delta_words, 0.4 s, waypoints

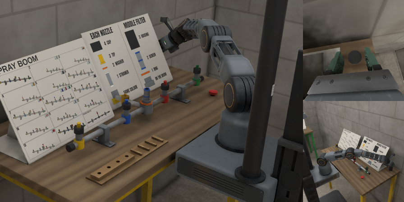R 68 706 2152, -61 66 44, 58 0 81, 57. Base. Camera 798, 2 41 91, 100 -5 0

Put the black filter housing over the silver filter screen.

R left 5 down 41 away 5 tipaway 0 B500500500
